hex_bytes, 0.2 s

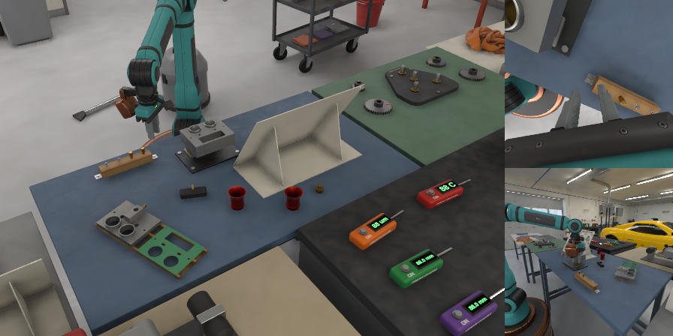R -339 921 1353, 1 100 0, -30 0 -95, 28. Base. Camera 1030, 0 62 78, 100 0 0

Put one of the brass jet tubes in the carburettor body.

72789F8C28188067FEBE4800800800
